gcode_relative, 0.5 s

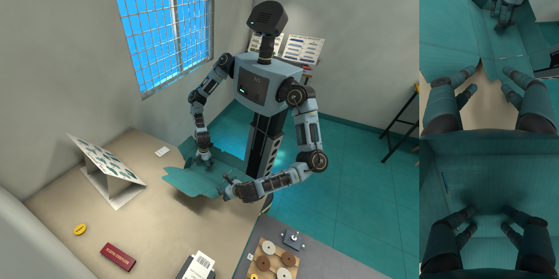R 383 -44 817, 0 0 -100, -32 95 0, 44, tips 18 -30 131, 19 30 131, -19 29 131, -19 -30 131. L 421 209 910, -13 -64 -76, -97 -8 23, 44, tips 19 30 131, 19 -30 131, -19 -30 131, -19 31 131. Base. Camera 811 592 1711, -44 -60 -67, -80 60 0

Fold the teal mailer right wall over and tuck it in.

T1 G91 G1 X0.6 Y0.1 Z-0.2 A0.0 B0.0 C0.0 S44.1
T2 G91 G1 X43.3 Y41.5 Z-7.0 A-14.1 B24.2 C23.1 S43.6
